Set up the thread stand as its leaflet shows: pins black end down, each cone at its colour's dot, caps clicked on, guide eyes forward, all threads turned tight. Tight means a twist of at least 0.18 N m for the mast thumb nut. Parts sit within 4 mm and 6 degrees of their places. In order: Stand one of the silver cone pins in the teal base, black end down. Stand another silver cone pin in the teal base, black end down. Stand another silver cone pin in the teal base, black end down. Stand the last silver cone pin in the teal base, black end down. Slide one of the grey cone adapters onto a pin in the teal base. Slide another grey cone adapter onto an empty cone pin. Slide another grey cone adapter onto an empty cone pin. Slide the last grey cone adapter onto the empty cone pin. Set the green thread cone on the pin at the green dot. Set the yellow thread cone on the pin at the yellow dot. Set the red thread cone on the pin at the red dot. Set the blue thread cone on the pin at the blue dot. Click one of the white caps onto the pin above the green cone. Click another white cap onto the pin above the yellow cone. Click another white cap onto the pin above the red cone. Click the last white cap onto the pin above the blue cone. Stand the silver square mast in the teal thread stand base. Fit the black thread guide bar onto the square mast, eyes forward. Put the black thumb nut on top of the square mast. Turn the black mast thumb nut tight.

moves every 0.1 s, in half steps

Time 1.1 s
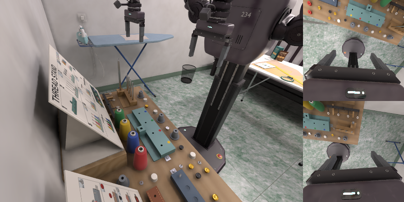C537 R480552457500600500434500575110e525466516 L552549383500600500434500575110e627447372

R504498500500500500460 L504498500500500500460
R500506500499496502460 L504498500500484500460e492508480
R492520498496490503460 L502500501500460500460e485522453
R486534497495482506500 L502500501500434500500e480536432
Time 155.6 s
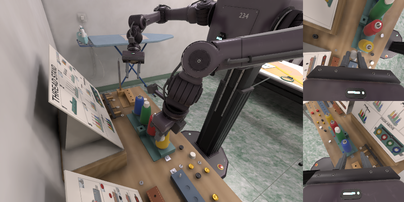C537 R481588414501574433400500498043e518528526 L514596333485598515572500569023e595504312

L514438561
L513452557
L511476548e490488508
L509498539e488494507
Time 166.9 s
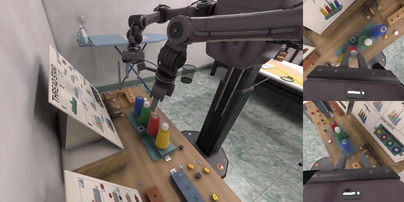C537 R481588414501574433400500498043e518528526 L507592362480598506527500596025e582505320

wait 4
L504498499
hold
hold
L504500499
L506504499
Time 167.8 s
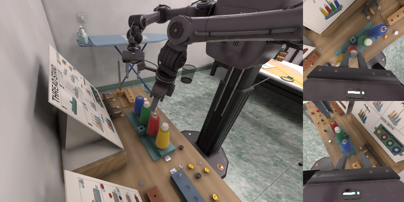C537 R481588414501574433400500498043e518528526 L507592362480598506527500596025e582505320

L507508497
L509510498
L509510498
L509508498
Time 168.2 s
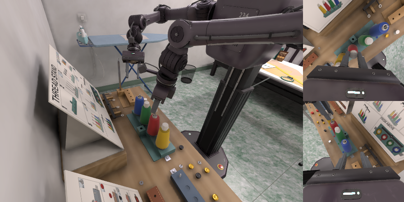C537 R481588414501574433400500498043e518528526 L509594362480598506527500596025e583506319

L507508497498500500500
L507508497
L507508497
L507508497
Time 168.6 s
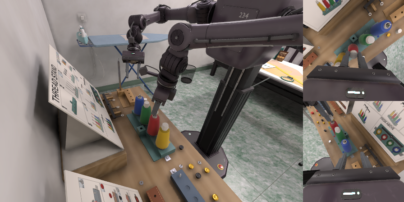C537 R481588414501574433400500498043e518528526 L509596361480598505527501596025e583507319

L505510497
L504510499
L502508500
L502508500
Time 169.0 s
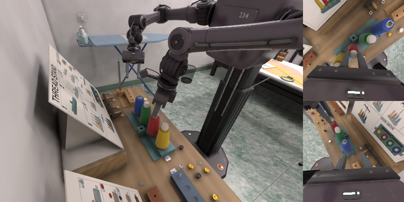C537 R481588414501574433400500498043e518528526 L510599361480598505527501596025e583508319

L502506499
L504504499
L504500499
hold
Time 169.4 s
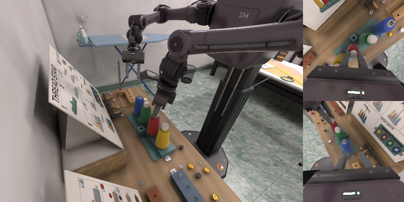C537 R481588414501574433400500498043e518528526 L510600361480598505527501596025e583509319

hold
L502504500
L504510501
L506516499
L506522499
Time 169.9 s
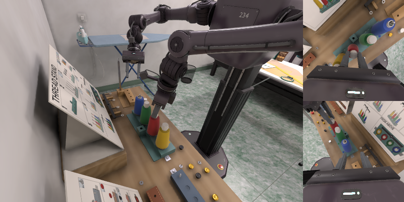C537 R482588415501574433400500498043e518528526 L509600362479598505527501596025e583509319

L505528497
L505532497
hold
L509532496501500496500
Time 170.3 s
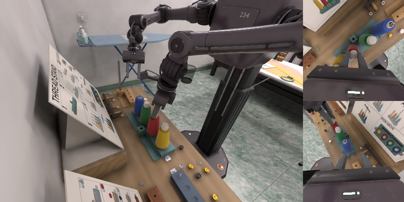C537 R482588415501574433400500498043e518528525 L509600362478597505527501596025e582510319

L509522496
L511512496
L509504498
L508498500e495492505
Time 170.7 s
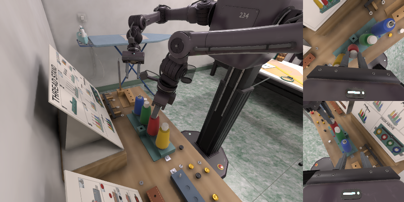C537 R481588414501574433400500498043e518528525 L509600361479598506527500596025e583510319

hold
hold
hold
L502498499
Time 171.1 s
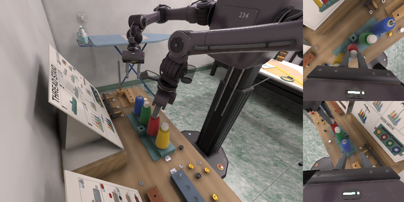C537 R481588414501574433400500498043e518528526 L510600361480598505527500596025e583509319

hold
hold
hold
L502498499
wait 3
R502498499500500500496 L502498499500500500514
hold
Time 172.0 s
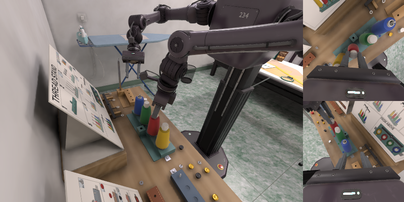C537 R481588414501574433400500498043e518528526 L510600361480598506527500596025e583509319

hold
hold
hold
hold
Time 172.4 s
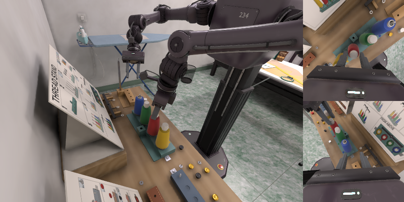C537 R481588414501574433400500498039e518528525 L510600361480598505527500596039e583508319

R509506504504500501500 L504488501
R522522513508500500500 L504468501
R533536524514502501500 L506450493500502502500
R542548532522502501500 L511442486500504502500
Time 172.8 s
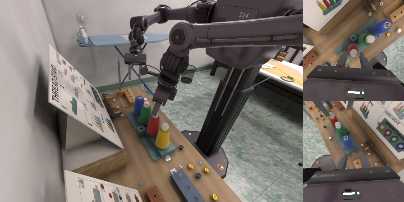C537 R485593417501578438400500498039e519528526 L510594361480598505528500596039e584506318

R545558535531502501500 L523448471502508500500
R544560533533502500500 L537462449502510500500
R540560530533502500500 L550476430501512502500e570490463
R538562530533502500500 L557488417501516504500e581494464
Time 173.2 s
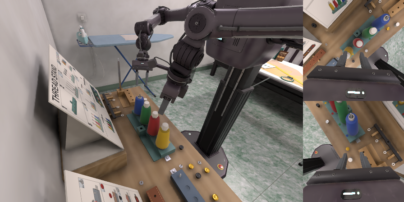C537 R494606425500591458400500500039e517530523 L517585351479597508535500594039e596502312

R531562526531502501500 L562498412501518504500e586502467
R524562522527502500500 L562504412501518502500
R515552516518502500500 L559506417501516502500
R506534508510502500500 L553508422501512502500
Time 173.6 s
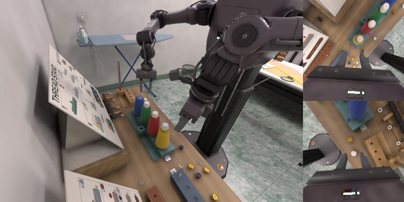C537 R499619429499597476400500501039e514535517 L530586331478597512547500588039e616504305

R503520505506500499500 L546506437500510502500
R501510502504500501500 L536504453500506500500
R502504500 L523504473500504500500
R502502500 L509502490
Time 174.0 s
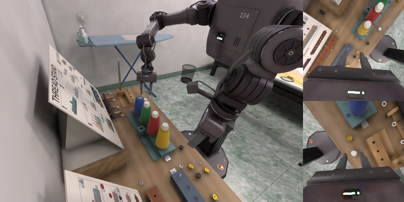C537 R499622430499598479400499502039e513537515 L537587320477596514552500586039e626506304

hold
R500500502 L501498502
hold
hold
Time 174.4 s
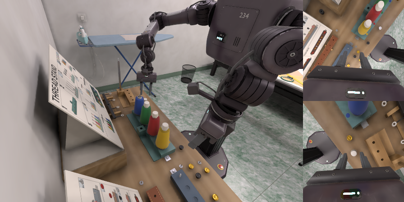C537 R499623430499598479400500502039e513537515 L537587320478597513552500585039e626506304

hold
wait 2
R501500504 L500498502
hold
hold
